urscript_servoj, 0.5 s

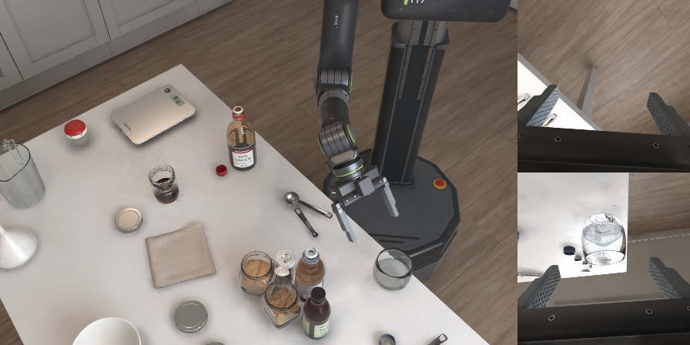R joints 11 2 99 29 -72 -36, 566 -137 135, 54 45 -71, -64 77 0, 110. L joints 46 10 65 12 -110 7, 641 235 195, 0 0 -100, 0 100 0, 110. Torso joints 806. Camera 1276 -253 1168, -62 -12 -77, -13 99 -5
servoj([0.1935, 0.0369, 1.7246, 0.5007, -1.2646, -0.6325]) # right
rq_move(1) # right
servoj([0.8081, 0.1793, 1.1315, 0.2128, -1.9186, 0.1263]) # left
rq_move(0) # left
set_torso([0.806])

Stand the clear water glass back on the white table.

servoj([0.1914, 0.0428, 1.7424, 0.5067, -1.2790, -0.6242]) # right
